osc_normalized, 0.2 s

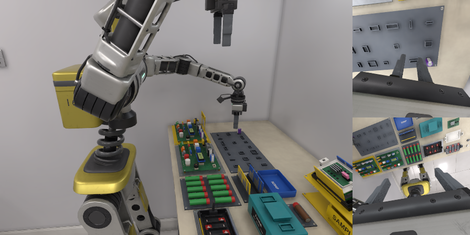R 339 -37 497, 0 0 -100, 0 -100 0, 110. L 513 351 79, 0 0 -100, 27 96 0, 28. Base. Camera 197 -693 523, 2 94 -35, 100 -3 -3

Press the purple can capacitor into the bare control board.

[0.000, 0.000, 0.000, 0.000, 0.000, 0.000, -1.00, 0.150, 0.214, -0.057, 0.000, -0.007, 0.303, 0.48, 0.000, 0.000, 0.000]
